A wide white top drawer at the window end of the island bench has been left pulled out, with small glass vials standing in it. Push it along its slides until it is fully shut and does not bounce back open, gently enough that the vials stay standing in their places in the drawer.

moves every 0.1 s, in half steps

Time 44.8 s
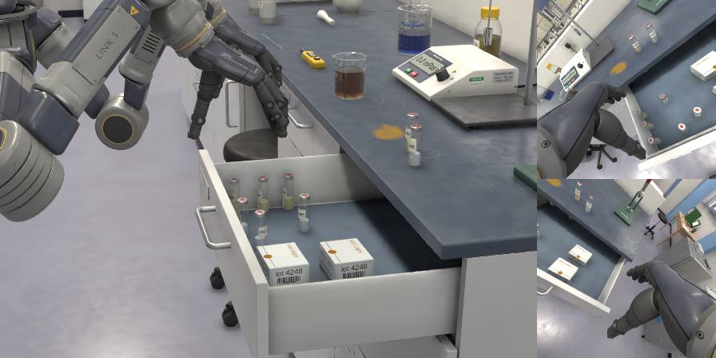C522 R491600551500600500598500521096t515488623i521606624m504606625r487607622l472604602e427594494 L491617663500600500402500479096t515512623i521394624m504394625r487393622l472396602e430633667

R497498501 L497500501
L496502498
L495506496501500498500
L491518487501500494500
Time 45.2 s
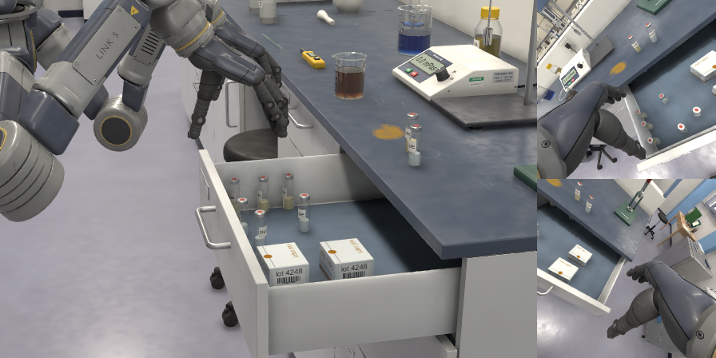C522 R491600551500600500598500521096t515488623i521606624m504606625r487607622l472604602e427594494 L491618662501600500402501479096t515512623i521394624m504394625r487393622l472396602e430634666

L484536473502502490500
L470552460503502484500
L456562453503502479500
L439562452504502478500
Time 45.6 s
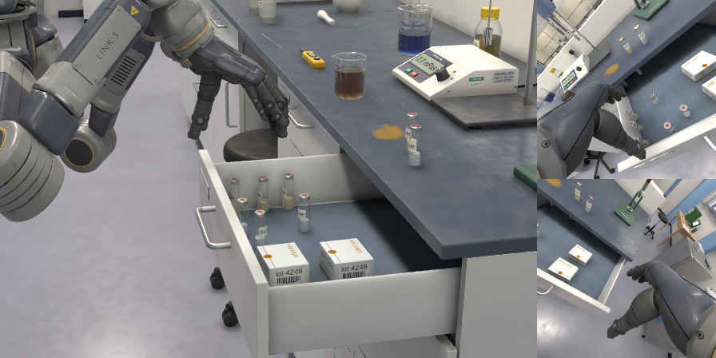C522 R491600551500600500598500521096t515488623i521606624m504606625r487607622l472604602e427594494 L484630653513599503403514480096t515512623i521394624m504394625r487393622l472396602e413644665

L426558455505504476500
L418552462505504476500
L413550469505504476500
L412550477505504476500
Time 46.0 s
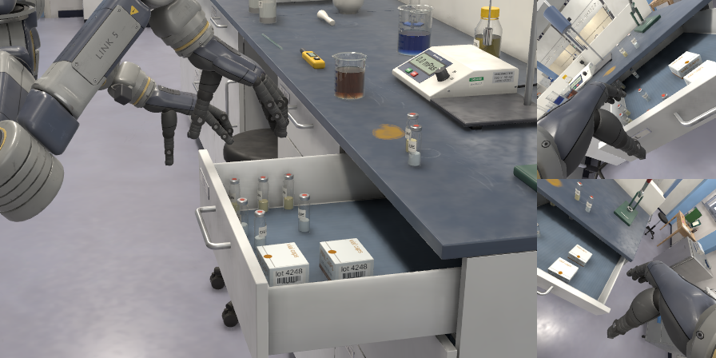C522 R491600551500600500598500521096t515488623i521606624m504606625r487607622l472604602e428594494 L467641645532594506407533484096t515512623i521394624m504394625r487393622l472396602e378650668

L413550484505504476500e326458561
L421556490505506474500e347436574
L432568495506506472500e371424570
L451582497504506473500e410434551
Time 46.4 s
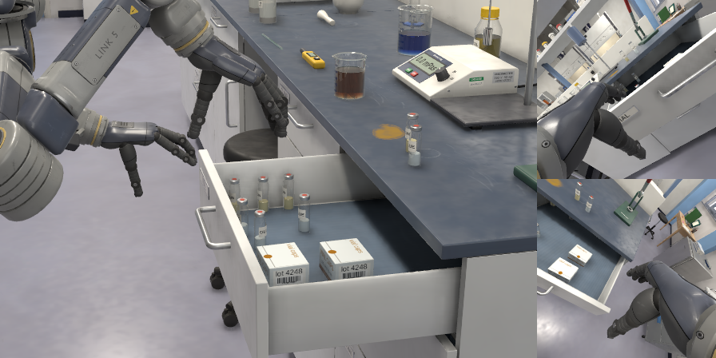C522 R491599551500600500598500521096t515488623i521606624m504606625r487607622l472604602e428594494 L452654642551586508415551489096t515512623i521394624m504394625r487393622l472396602e344638682

L476592500503508475500e456460533
L497588501503506479500e495488520
L513574501503504484500e517508510
L516552503501502489500e521514503
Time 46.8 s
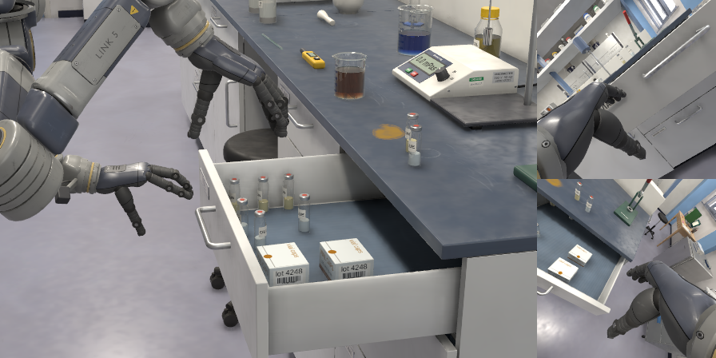C522 R491600551500600500598500521096t515488623i521606624m504606625r487607622l472604602e428594494 L452672642563577508423563495096t515512623i521394624m504394625r487393622l472396602e340633688

L512528503501500494500
L505510503499500497500
hold
L497500501500500500500
hold
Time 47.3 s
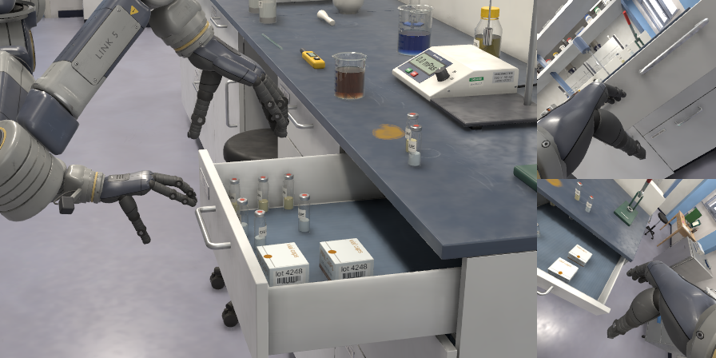C522 R491600551500600500598500521096t515488623i521606624m504606625r487607622l472604602e428594494 L454675643564576508424565495096t515512623i521394624m504394625r487393622l472396602e342635688

hold
hold
hold
L497496501
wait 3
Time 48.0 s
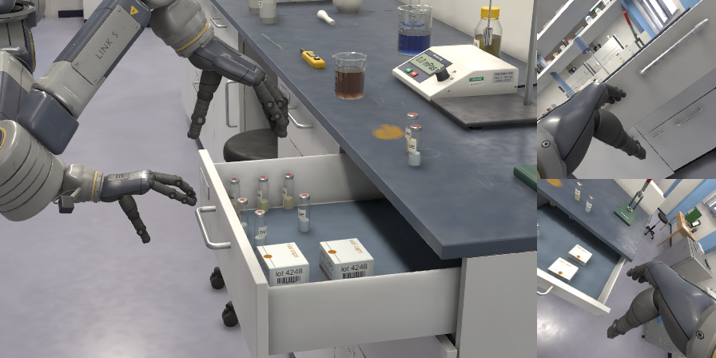C522 R491600551500600500598500521096t515488623i521606624m504606625r487607622l472604602e428594494 L453674643564576508424565495096t515512623i521394624m504394625r487393622l472396602e342635688

L505500504
L511500505
L517500506
L522498506
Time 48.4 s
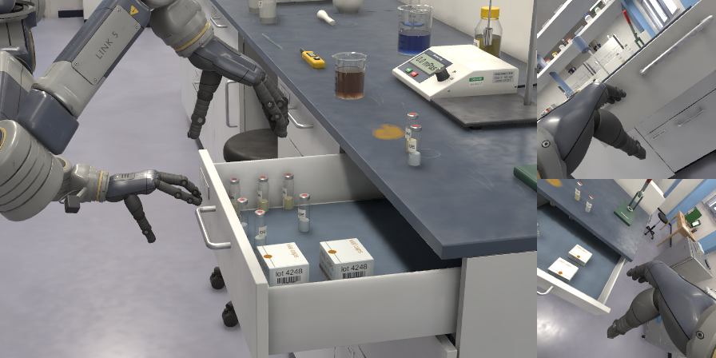C522 R491600551500600500598500521096t515488623i521606624m504606625r487607622l472604602e428594494 L457674644564576508424565495096t515512623i521394624m504394625r487393622l472396602e343636687

L522498506
L522500506
L527500508
L539500511
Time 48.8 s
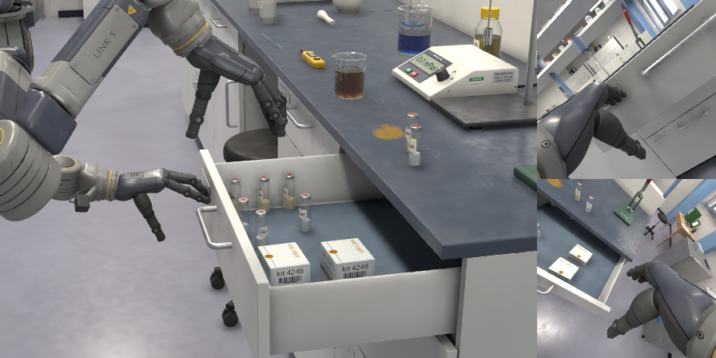C522 R490599551500600500598500521096t515488623i521606624m504606625r487607622l472604602e428594494 L461674644565576508424565495096t515512623i521395624m504397626r488398623l472396602e345638685

L554502516m500496500r500494499
L567504518m500494500r500493498
L577504520m500494499r499492498
L582502523i500498499m500493499r499491498
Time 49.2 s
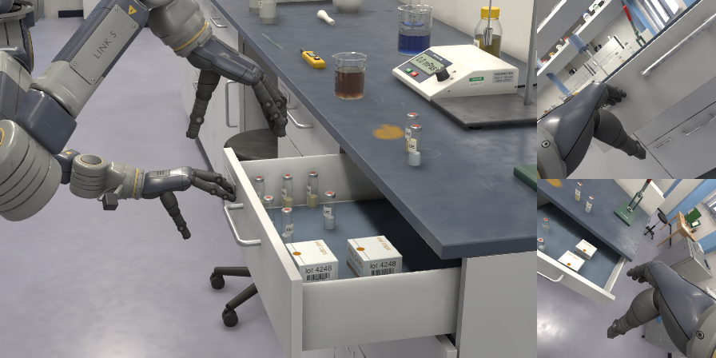C522 R490599551500600500598500521096t515488623i521606624m504606625r487607622l472604602e428594494 L474674647565576508425565495096t515512623i521395624m504397626r488398622l472396602e352642680

R501500503 L584502523m500492499r499490498
L587502522r499490498
L587502522i500498500m499492499r499489497
L585500522m499492498r499489497
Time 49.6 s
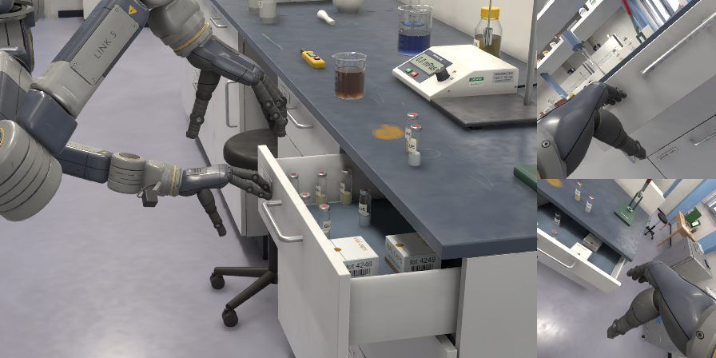C522 R490599551500600500598500521096t515488623i521606624m504606625r487607622l472604602e428594494 L492674651565576508424565495096t515512623i521395625m504396626r488396623l472396602e363648673

L585500522m500492498
L585500522m500492498r499488496
L585498522
L585498522m500492499r499488496
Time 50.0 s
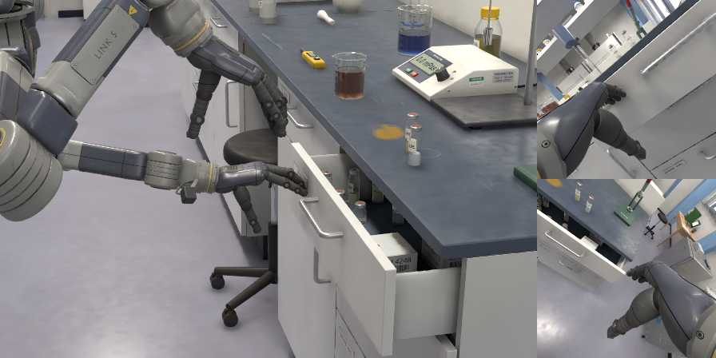C522 R490599551500600500598500521096t515488623i521606624m504606625r487607622l472604602e428594494 L509674655564576508424565494096t515512623i521394624m504394625r488395622l472396602e378650667

L582498523
L577498520r499488496
L567498518r499488495
L557498515r498488495
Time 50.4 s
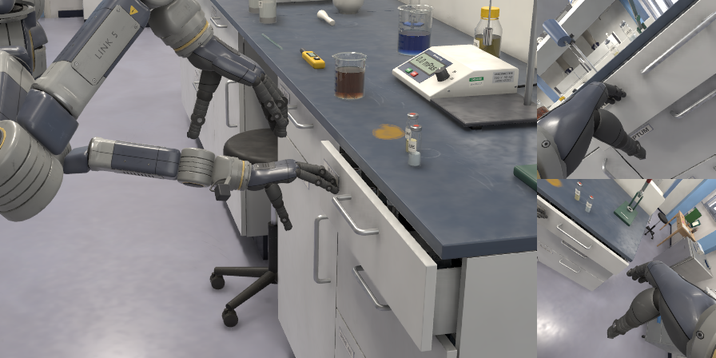C522 R491600551500600500598500521096t515488623i521606624m504606625r487607622l472604602e428594494 L523674658564576508424565495096t515512623i521394624m504393625r488393622l472396602e392650663

L545496512m499493499
L537496511r498489496
L529496509
L521498507
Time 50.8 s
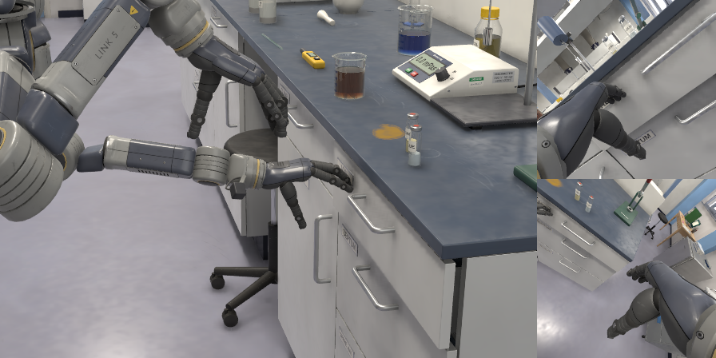C522 R491600551500600500598500521096t515488623i521606624m504606625r487607622l472604602e428594494 L529674659564576508424565495096t515512623i521394624m504393625r488393621l472396602e399648661

L519498507
L517496506
L517496506m499494498r498490497
L515498505
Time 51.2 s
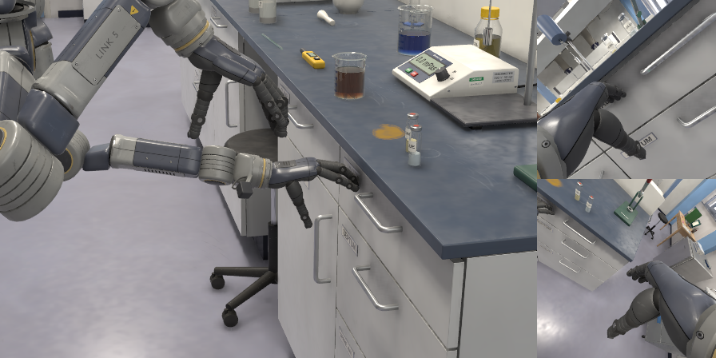C522 R491599551500600500598500521096t515488623i521606624m504606625r487607622l472604602e428594494 L532674660564576508424565494096t515512623i521394624m504391625r487391621l472396602e402648661

L514498504m499496499r499493498
L515502505m499496499
Lm499496499r498491497
hold
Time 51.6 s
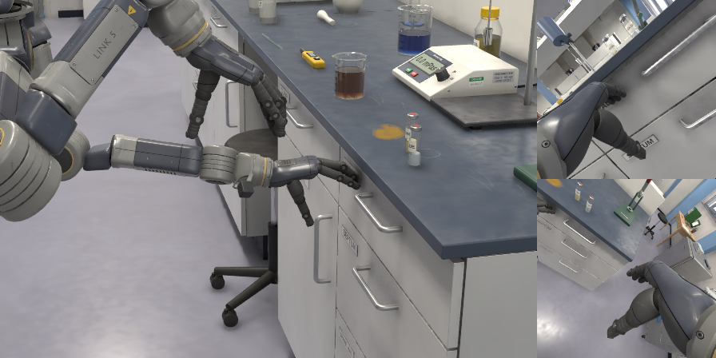C522 R490599551500600500598500521096t515488623i521606624m504606625r487607622l472604602e428594494 L533673660565575508425566495096t515512623i521394624m504394625r488394622l472396602e402647660

hold
L512506503
Lr498488497
L510506502
L500508500m500493499r498487496
L486508496r497486495
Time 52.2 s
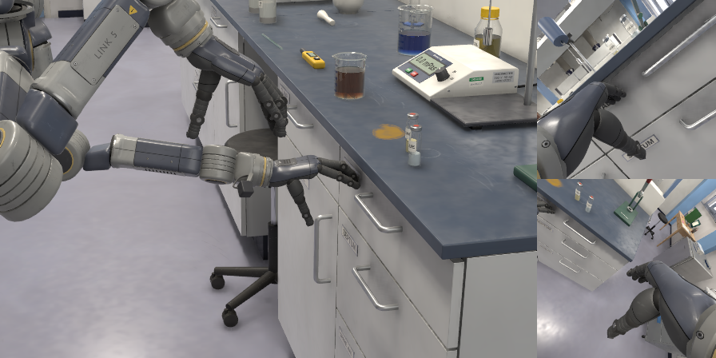C522 R491599551500600500598500521096t515488623i521606624m504606625r487607622l472604602e428594494 L532673660565576508425565495096t515512623i521394624m503392625r488393622l472396602e402647660

L462502491
L436496486m500502501r498493497
L416490481m500505501r501506502
L413482479r502510503
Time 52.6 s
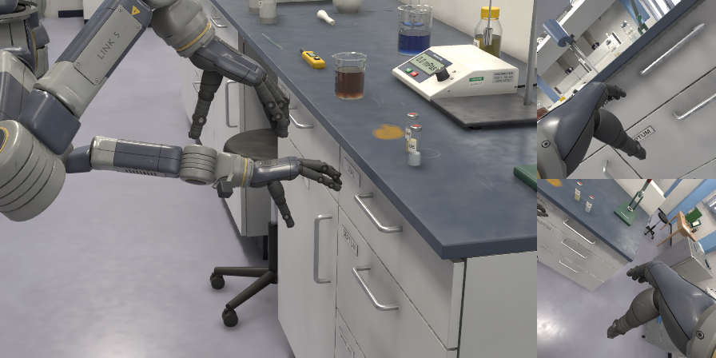C522 R491600551500600500598500521096t515488623i521606624m504606625r487607622l472604602e428594494 L520673657564576508424565494096t515512623i521394624m504390625r485383618l472396602e390650663

R497498501 L423484484r502510503
L438486487m500501500
L458490491
L476494495
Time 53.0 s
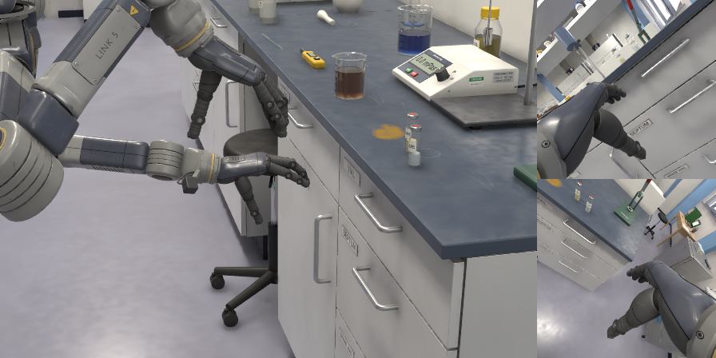C522 R491600551500600500598500521096t515488623i521606624m504606625r487607622l472604602e428594494 L507670654564576508424565495096t515512623i521394624m504393625r487392621l472396602e377650667

L487496499
hold
hold
hold
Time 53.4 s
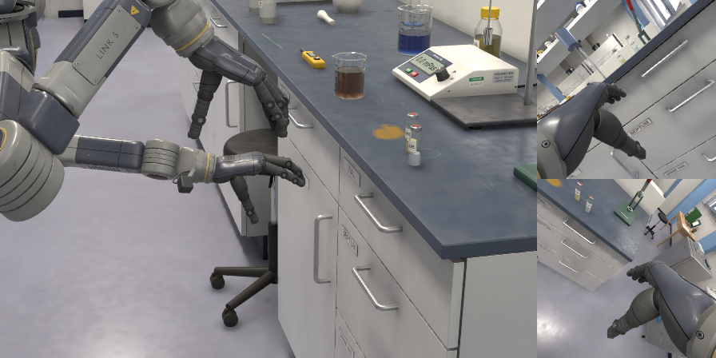C522 R491600551500600500598500521096t515488623i521606624m504606625r487607622l472604602e428594494 L505669654564576508424564495096t515512623i521394624m504393625r487393621l472396602e376650667

hold
hold
hold
hold
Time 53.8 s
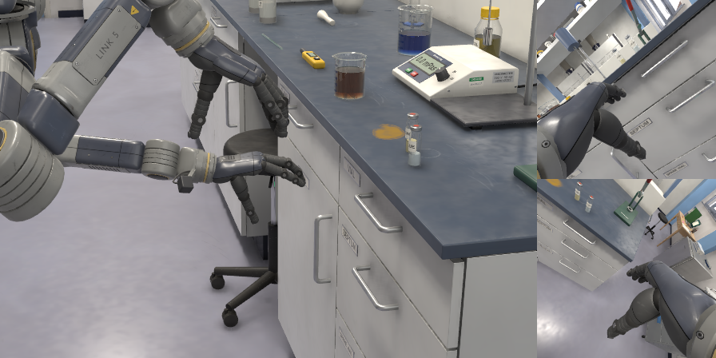C522 R491600551500600500598500521096t515488623i521606624m504606625r487607622l472604602e428594494 L505669654564576508424564495096t515512623i521394624m504393625r487393621l472396602e376650667

hold
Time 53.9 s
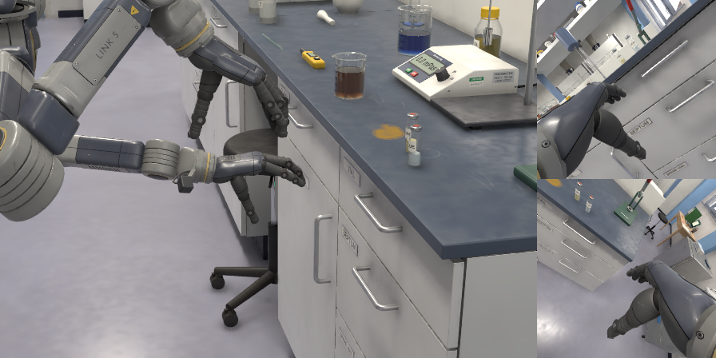C522 R491600551500600500598500521096t515488623i521606624m504606625r487607622l472604602e428594494 L505669654564576508424564495096t515512623i521394624m504393625r487393621l472396602e376650667

hold
hold
hold
hold
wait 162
done
